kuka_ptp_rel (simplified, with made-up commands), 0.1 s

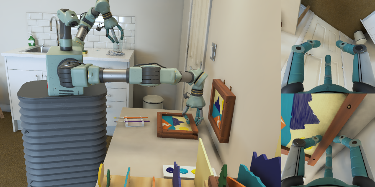R joints 95 25 -109 48 134 -98 67, 655 -276 41, 0 -1 -100, 96 -28 0, 29, tips 0 -26 147, 19 12 145, -14 12 145. L joints 152 56 -95 121 -109 135 156, 333 281 392, 40 8 -91, -70 67 -24, 47, tips 0 32 147, 27 -16 146, -27 -16 146. Torso joints 266. Base. Camera 79 -1412 593, 23 92 -31, 97 -23 4

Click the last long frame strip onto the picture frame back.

R: PTP_REL {A1 -0.17, A2 -0.06, A3 0.02, A4 -0.04, A5 -0.14, A6 0.17, A7 -0.04}
R: GRIP(13.9)
L: GRIP(47.2)
